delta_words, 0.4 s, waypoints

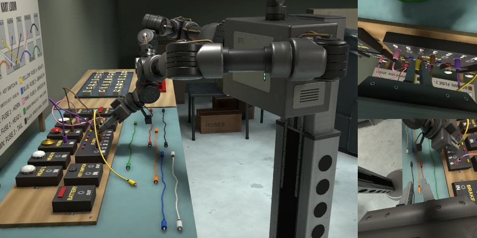R -106 355 1537, 9 77 -63, -99 0 -15, 23. L -263 453 1361, -75 65 8, -10 0 -99, 12. Base. Camera 536, 0 30 95, 100 1 0

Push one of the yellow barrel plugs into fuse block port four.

R near 1 ccw 1 L down 11 near 4 tipaway 0 close 11 B500500501
